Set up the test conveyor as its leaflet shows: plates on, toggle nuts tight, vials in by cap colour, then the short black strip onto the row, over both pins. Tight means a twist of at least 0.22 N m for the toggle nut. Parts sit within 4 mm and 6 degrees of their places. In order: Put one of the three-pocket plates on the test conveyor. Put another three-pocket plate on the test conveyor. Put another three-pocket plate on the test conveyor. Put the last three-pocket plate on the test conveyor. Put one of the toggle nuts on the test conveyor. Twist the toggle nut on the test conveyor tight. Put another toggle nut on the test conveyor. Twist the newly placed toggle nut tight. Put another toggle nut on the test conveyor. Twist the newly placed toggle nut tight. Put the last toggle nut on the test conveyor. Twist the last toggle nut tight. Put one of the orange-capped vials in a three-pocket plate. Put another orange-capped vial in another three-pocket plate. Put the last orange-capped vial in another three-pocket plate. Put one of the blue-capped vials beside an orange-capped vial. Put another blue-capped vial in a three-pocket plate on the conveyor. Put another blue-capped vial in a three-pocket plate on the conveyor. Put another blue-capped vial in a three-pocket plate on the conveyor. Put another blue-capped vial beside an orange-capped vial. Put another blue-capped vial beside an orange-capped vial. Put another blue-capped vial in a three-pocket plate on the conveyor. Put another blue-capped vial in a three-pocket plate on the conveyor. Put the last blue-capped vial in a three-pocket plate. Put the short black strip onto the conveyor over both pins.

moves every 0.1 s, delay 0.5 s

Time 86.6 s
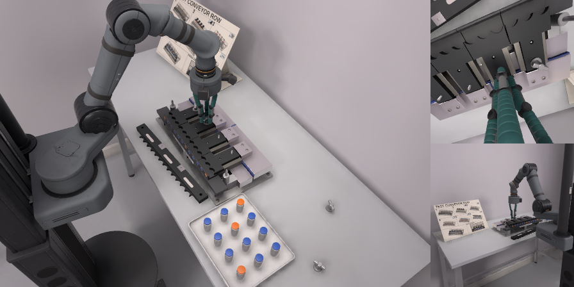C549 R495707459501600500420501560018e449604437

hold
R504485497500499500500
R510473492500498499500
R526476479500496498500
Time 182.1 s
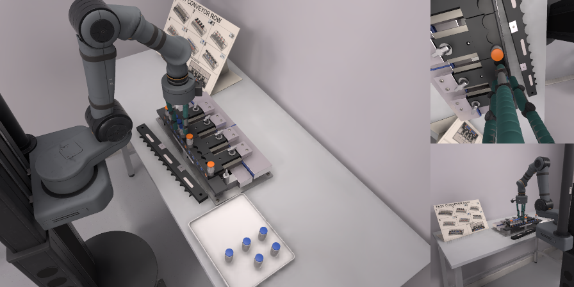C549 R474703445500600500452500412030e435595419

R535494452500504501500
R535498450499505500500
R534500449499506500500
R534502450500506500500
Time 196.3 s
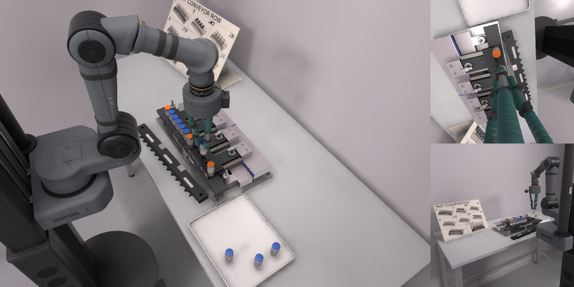C549 R490687418501600499452499412021e436595403

hold
hold
R500503501
R499507503
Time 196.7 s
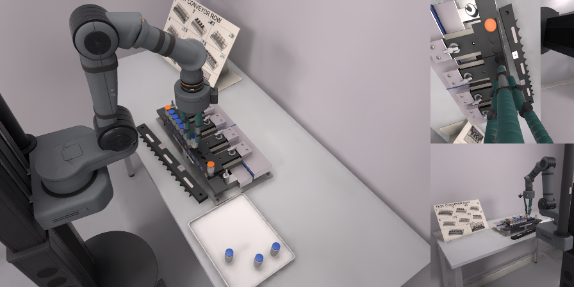C549 R485697427500600499452499412021e438595408

R498510503
R499510501
R500510500
R500509499
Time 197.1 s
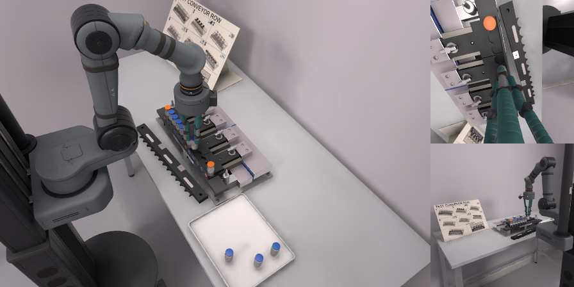C549 R485697427500600500452500412021e438595408

R500506500
hold
hold
R500501500500500500510
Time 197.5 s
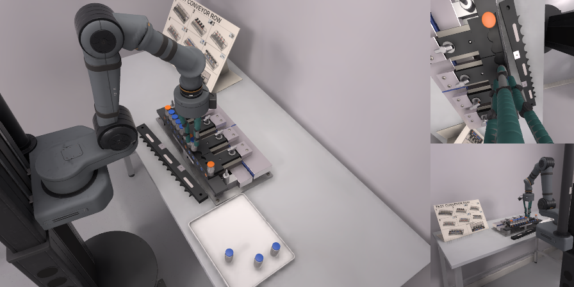C549 R485702428500600500452500412021e441595410

R500501500500500500509
hold
hold
hold
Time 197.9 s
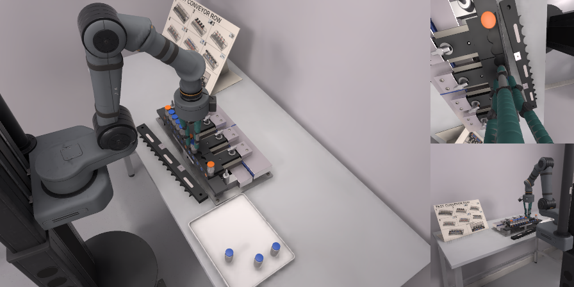C549 R485703428500600500452500412021e441595410

hold
R502487494
R505476486500500500506
R510478469
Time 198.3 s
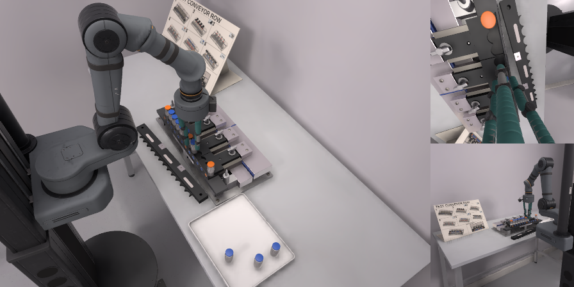C549 R485704428500600500452500412030e441595410

R515488453
R518496444
R519501442
R518504443
R518505443
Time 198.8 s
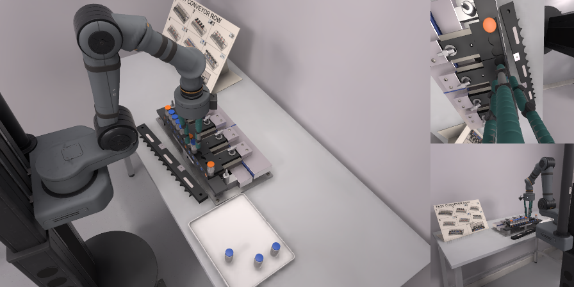C549 R486697424501600500452500412032e438595405

R518507444
R518508444
R518510444
R517512444
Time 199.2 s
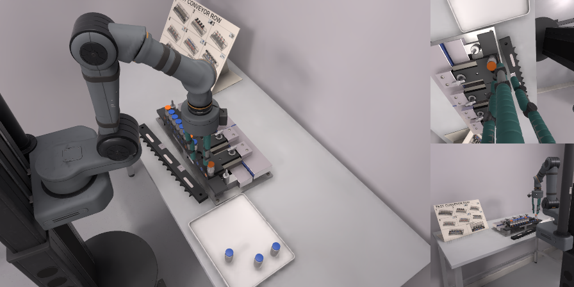C549 R494696400500600500452500412036e443595395

R517514444
R517515447
R515517452
R513518459
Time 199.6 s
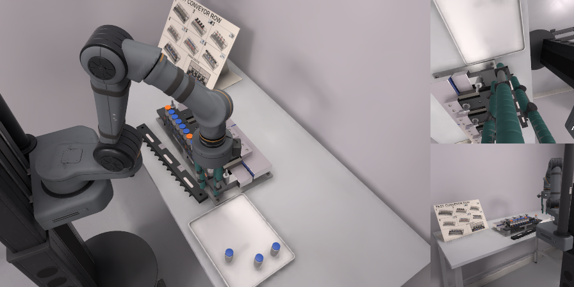C549 R501699376500600500452500412036e453596383

R509519470
R506518481
R504512492
hold
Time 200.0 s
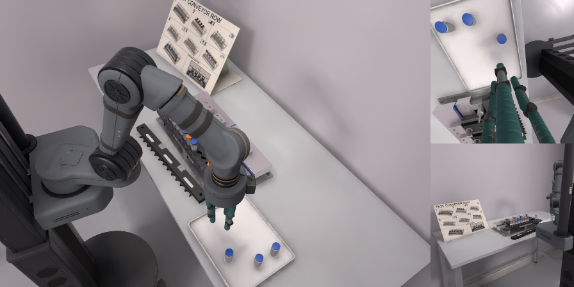C549 R508705353499600500452500412036e464600369

hold
hold
hold
R500500500
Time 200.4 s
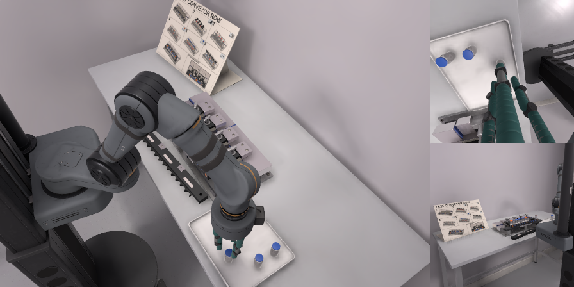C549 R512713341499600500452500412036e470604362

R500504500
R499512500
R499515500
R500512500
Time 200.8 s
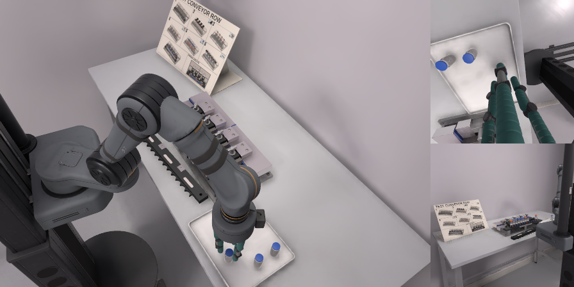C549 R512713341500600500452500412036e470604362

R500506500
hold
hold
hold
R500500500500500500481
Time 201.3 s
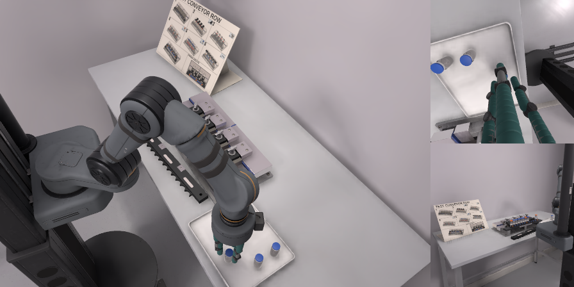C549 R512718341500600500452500412036e473606361

hold
hold
hold
hold
hold
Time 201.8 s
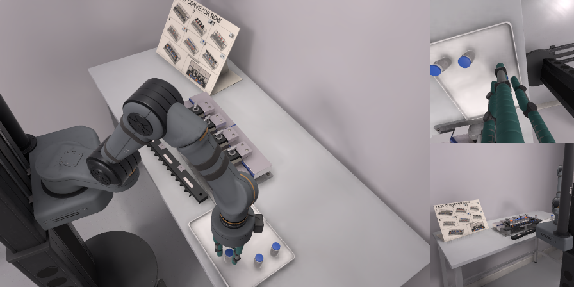C549 R512719341500600500452500412036e473606361

hold
hold
R499485504
R498470510
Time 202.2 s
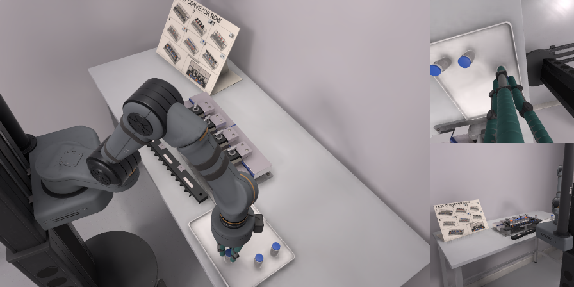C549 R512719341500600500452500412021e473606361

R494461523
R489461536
R487465545
R485469551
R485474554
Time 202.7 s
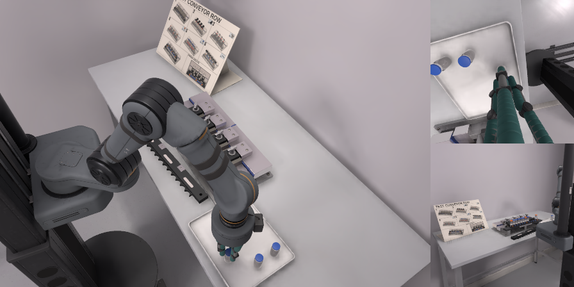C549 R512715342501600500452500412021e469603363

R484478555
R483481556
R483484556
R483487558
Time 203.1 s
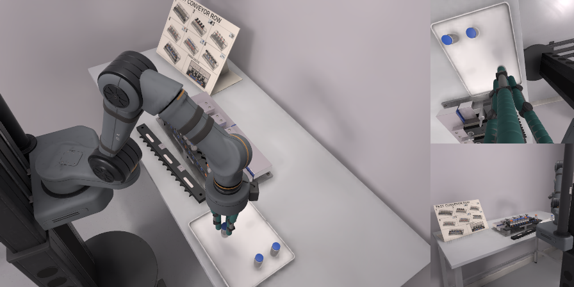C549 R507699358501600499452500412021e456597377

R483491558
R483497558
R484503556
R486510550
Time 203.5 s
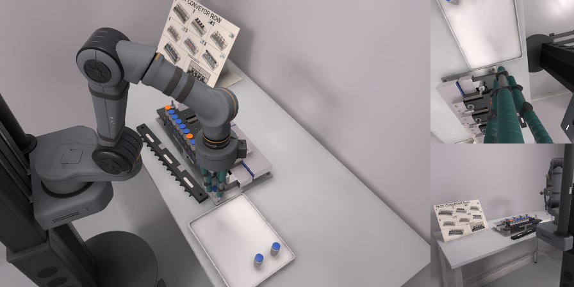C549 R501690381501600499452500412021e444595389

R488518541
R492523526
R496523513
R499514504
